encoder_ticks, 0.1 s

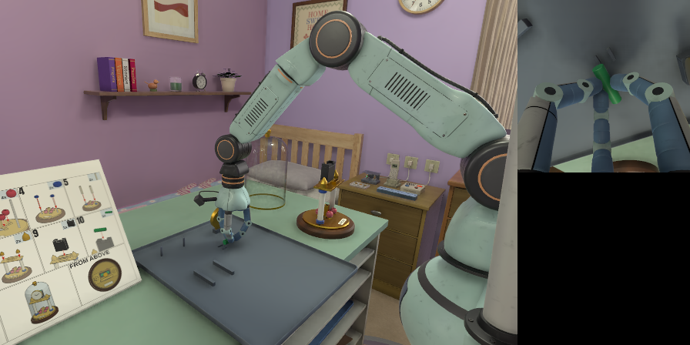R joints -15 45 92 -1 39 75, 526 148 884, 0 0 -100, 53 -85 0, 8, tips 0 -11 144, 14 9 147, -9 2 144. Torso joints 316. Base. Camera -68 681 1298, 66 -70 -27, -72 -69 3
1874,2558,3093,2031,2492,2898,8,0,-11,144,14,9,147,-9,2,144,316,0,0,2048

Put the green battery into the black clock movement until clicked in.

1886,2549,3111,2031,2484,2886,0,0,-9,144,5,3,143,-5,3,142,317,0,0,2048
